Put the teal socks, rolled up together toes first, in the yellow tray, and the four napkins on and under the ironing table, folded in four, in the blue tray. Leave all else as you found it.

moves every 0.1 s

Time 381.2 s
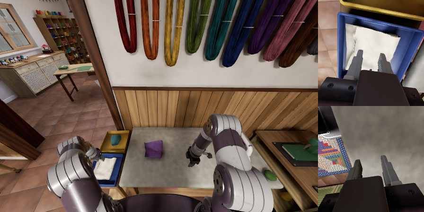C538 R551691337493600504500496600045e554568309 L383718351507599511600493500037e407604310

L537489502
L537489502500500501503
L536489502500500502500
L537489502500500502500
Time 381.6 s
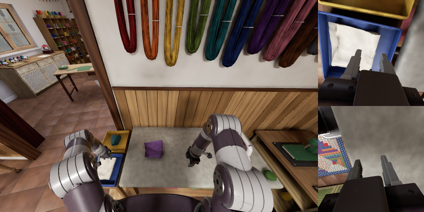C538 R551691336493600504500496600045e554568309 L398713352504599511600496500044e417595313

L541493505500501501500
L544496508500501501503
L544498509500501501500
L544498510500501501500
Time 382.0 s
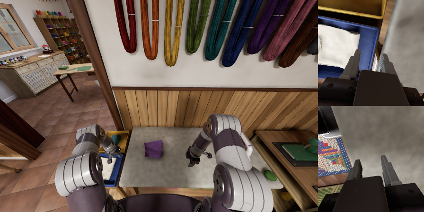C538 R551691337493600504500496600045e553568309 L415711356501599510600499499047e428591317

L544497510500501501500
L544497510501501501500
L545498509501501501500
L545498509500501501503
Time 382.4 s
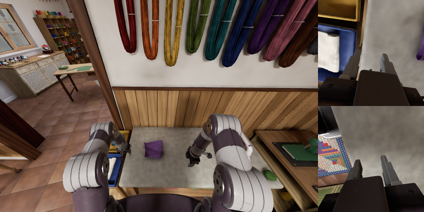C538 R551691336493600504500496600045e553568309 L431710360499599511600501498047e441590320

L545497510500501501500
L544497510500501501503
L544498509500502501500
L544498509500501502500
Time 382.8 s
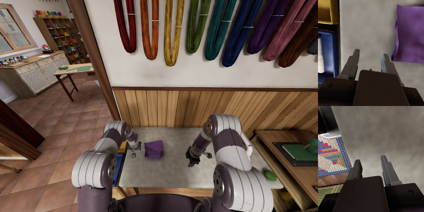C538 R551691336493600504500496600045e553568309 L452709365497599511600503495050e454591322

L544498509500501502500
L544498509
L542501509500501500500
L540503509
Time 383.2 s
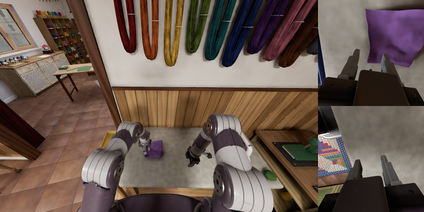C538 R551691336493600504500496600045e553568309 L471709370495599510600506494050e466594323

L540505509501501500500
L540505509501502500500
L540504509
L539504509500501500500
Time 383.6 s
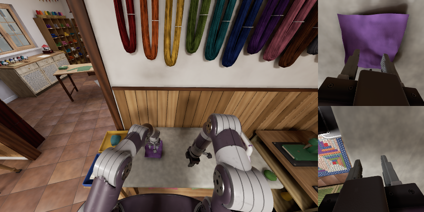C538 R551691336493600504500496600045e553568309 L488711374494599511599507492050e477600323

L539504509500501500500
L537505508
L523508504501501499500
L508511501
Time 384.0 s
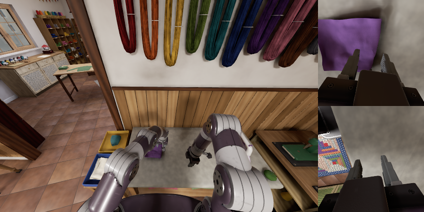C538 R550691336493600504500496600045e552568309 L501713378494599511599507491050e484608323

L500512499
L499512498
L500513498500500500500
L501513499
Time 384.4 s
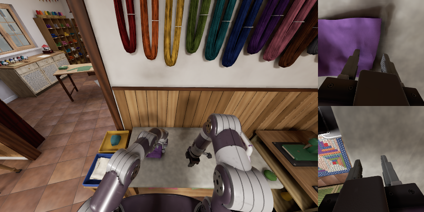C538 R550691336493600504500496600045e553568309 L501719378495599511599506491050e484613324

L501513498
L501511498
L500506498
L500502498
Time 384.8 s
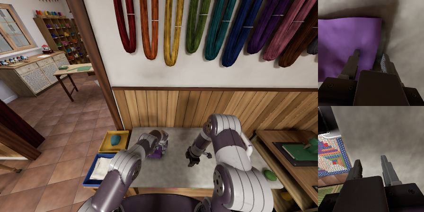C538 R550691336493600504500496600045e553568309 L501723378495599511599506491050e484618324

hold
hold
hold
L501502498
L500505498
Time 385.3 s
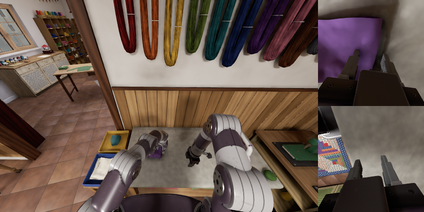C538 R550691336493600504500496600045e553568309 L501724378495599511599506491050e484618324

L500506498
L500505498
L501505498
L501505498
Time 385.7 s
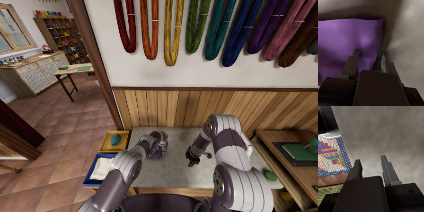C538 R550691336493600504500496600045e553568309 L501726378495599511599506491050e484621324

L500500498
L500500498500500500503
hold
hold
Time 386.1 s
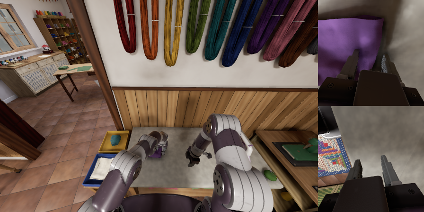C538 R550691336493600504500496600045e553568309 L501726378495599511599506491053e484621324

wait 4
L501501498
hold
L501502498500500500497
L500502498
L498501499500500501495
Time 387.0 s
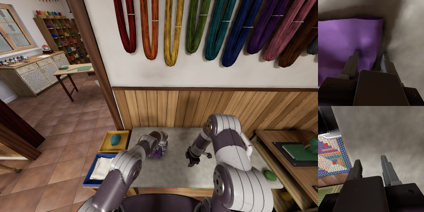C538 R550691337493600504500496600045e553568309 L501726378496599511599505491048e484621325

R501501498 L496501499501500502495
L495501499501500502495
L495502499
L496502499500499501495
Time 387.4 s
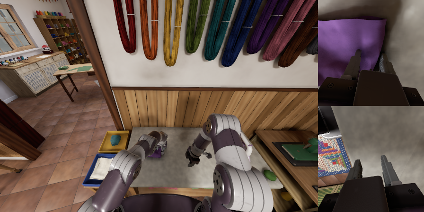C538 R550691337493600504500496600045e552568309 L500726379495599511599507490043e483621325

L495501498500499502500
L495501499500500503495
L496501499501500503500
L496501499501500503495
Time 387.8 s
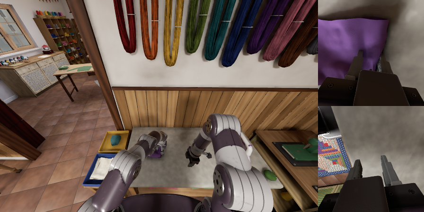C538 R550691337493600504500496600045e552568309 L498726379492599511599509491031e483621325

L496501498501500504500
L496501498501500504495
L495502498500500504500
L495501499500500505495
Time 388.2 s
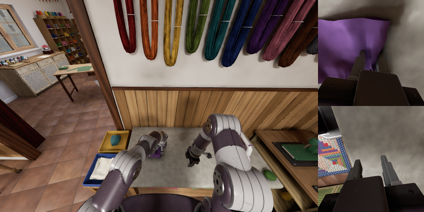C538 R550691337493600504500496600045e552568309 L497726379488599511599513491023e483621325

L495501499501500506500
L497501499501500506495
hold
L499501498501500502495
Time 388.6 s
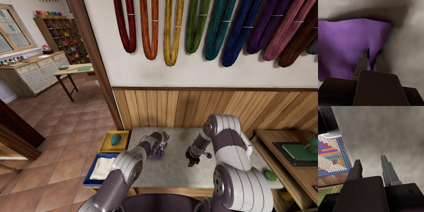C538 R550691337493600504500496600045e552568309 L496726379482598512598519491014e485623324

hold
L500501498500500501496
hold
L500501499500500501497
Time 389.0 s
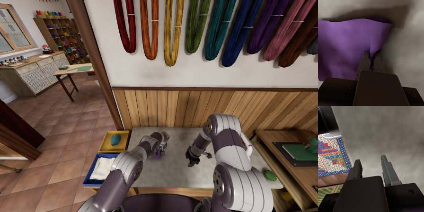C538 R550691336493600504500496600045e552568309 L496726379481597512598520491010e485623324

hold
L501501498501500500497
hold
hold
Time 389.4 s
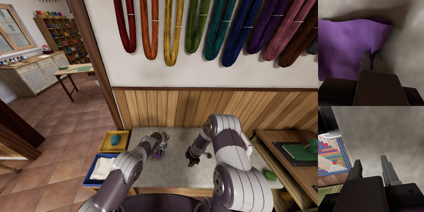C538 R550691337493600504500496600045e552568309 L496726379481597512598520491009e485623324

hold
L500491498500500500497
L499481498500501499505
L499477498500501499505
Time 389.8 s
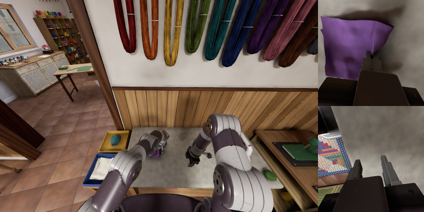C538 R550691336493600504500496600045e552568309 L495721379482598513598519491003e485618324

L500476498500500499505
L497476496499499499505
L495476495
L494476496500499500500
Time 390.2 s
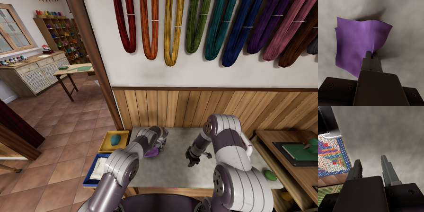C538 R550691336493600504500496600045e553568309 L494712378483598512598518491003e483607323

L493477496500498500500
L493477496
L493477495500499500500
L494476496500499500500
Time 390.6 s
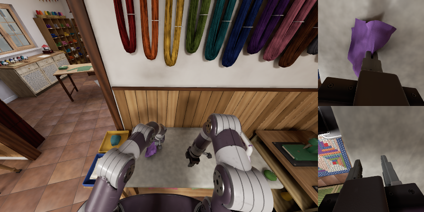C538 R550691336493600504500496600045e553568309 L490701377484598512598517493003e481597322

L493477495499498500500
L485480492499498500500
L477482490500498499500
L474482488500498499500
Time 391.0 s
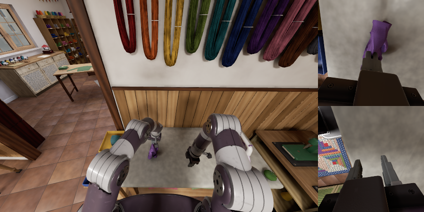C538 R550691336493600504500496600045e552568309 L483692374485598512599516496003e476587319

L474482488500497500500
L474483488
L473484488499498500500
L467490487
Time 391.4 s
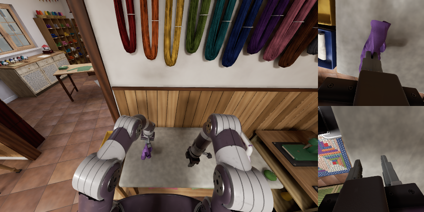C538 R550691336493600504500496600045e553568309 L471685369486598511599515499003e469577316

L461497487500499501500
L458499487
L458499486
L458499486
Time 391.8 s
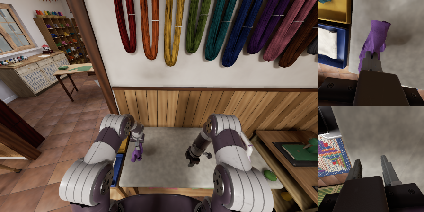C538 R550691336493600504500496600045e553568309 L453685364485598511599515499003e459573313

L458500486
L459499487
L458499487
L458500486
